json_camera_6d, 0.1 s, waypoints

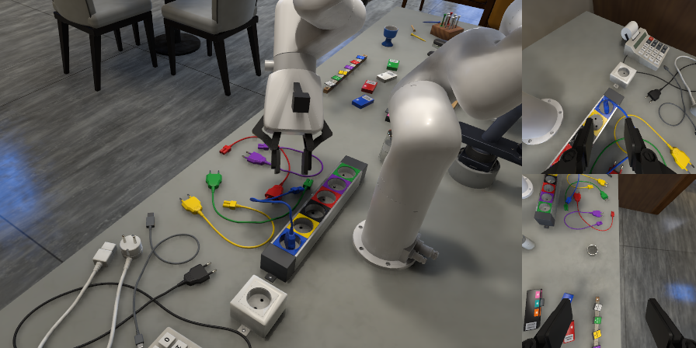R 202 -433 1043, -48 83 30, -80 -55 23, 89. L 53 -23 722, -4 100 -4, -100 -4 -5, 40. Camera 627, 4 -76 -65
{"right": {"position": [0.202, -0.433, 1.043], "rotation": [-0.361, 0.132, -0.923, -0.802, -0.549, 0.235], "gripper": 0.089}, "left": {"position": [0.053, -0.023, 0.722], "rotation": [0.054, -0.041, -0.998, -0.998, -0.039, -0.052], "gripper": 0.040}}

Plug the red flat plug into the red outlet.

{"right": {"position": [0.202, -0.433, 1.043], "rotation": [-0.361, 0.133, -0.923, -0.802, -0.549, 0.234], "gripper": 0.089}, "left": {"position": [0.053, -0.078, 0.774], "rotation": [-0.049, -0.121, -0.991, -0.987, -0.144, 0.067], "gripper": 0.040}}
